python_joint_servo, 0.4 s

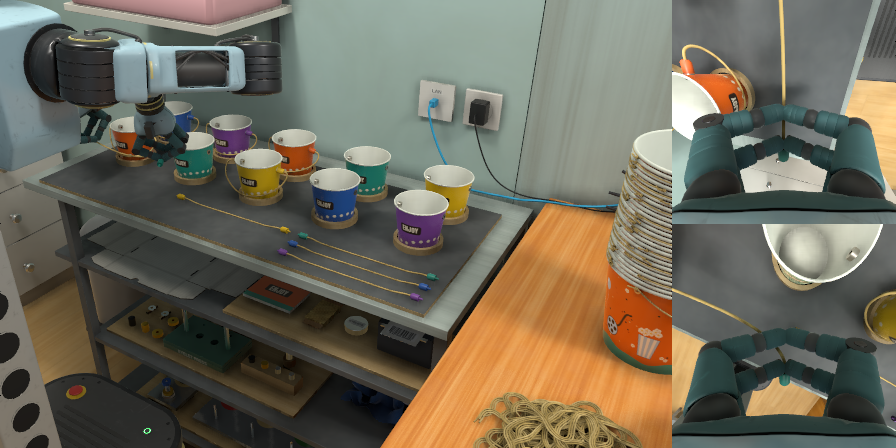R joints 83 32 -102 123 -118 76 -25, 384 -36 109, 24 10 -97, 50 -87 4, 0, tips 19 -4 111, 19 7 111, -19 7 110, -19 -6 110. L joints 82 64 -104 137 -122 72 -100, 368 179 105, 24 -6 -97, -97 -3 -24, 0, tips 19 5 110, 19 -6 111, -19 -7 110, -19 7 110. Torso joints 647. Base. Camera -575 -1047 707, 75 44 -50, 51 -86 1
right.servo_j([1.446, 0.559, -1.772, 2.143, -2.062, 1.323, -0.431])
right.gripper.move(0.000)
right.move_thumb(0.019, -0.004, 0.111)
right.move_index(0.019, 0.007, 0.111)
right.move_middle(-0.019, 0.007, 0.110)
right.move_ring(-0.019, -0.006, 0.110)
left.servo_j([1.427, 1.120, -1.807, 2.395, -2.121, 1.261, -1.750])
left.gripper.move(0.000)
left.move_thumb(0.019, 0.005, 0.110)
left.move_index(0.019, -0.006, 0.111)
left.move_middle(-0.019, -0.007, 0.110)
left.move_ring(-0.019, 0.007, 0.110)
torso.move(0.647)
base.move(0.000, 0.000, 0.000)

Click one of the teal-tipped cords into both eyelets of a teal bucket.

right.servo_j([1.369, 0.743, -1.692, 2.247, -2.213, 1.396, 0.283])
right.move_thumb(0.019, 0.001, 0.107)
right.move_index(0.019, -0.001, 0.106)
right.move_middle(-0.019, 0.001, 0.106)
right.move_ring(-0.019, 0.000, 0.106)
left.servo_j([1.426, 0.903, -1.787, 2.357, -2.233, 1.356, -1.549])
left.move_thumb(0.019, 0.000, 0.107)
left.move_index(0.019, 0.001, 0.106)
left.move_middle(-0.019, -0.001, 0.106)
left.move_ring(-0.019, 0.001, 0.106)
